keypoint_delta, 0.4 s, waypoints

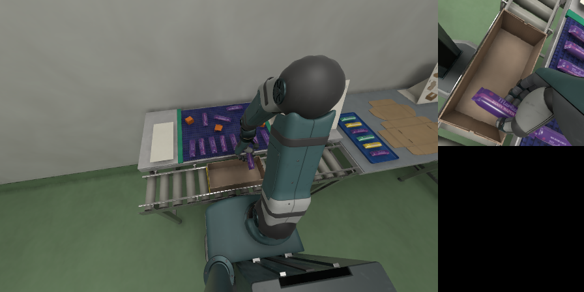R 160 669 378, 61 78 -13, -79 61 2, 29, tips 15 24 124, 21 68 125, 4 69 125. Base. Head -7 56. Camera 1610, 0 83 56, 100 0 0

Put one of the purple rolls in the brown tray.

R546516463486512513509493505t501515496i500490497m500496499 B500500500
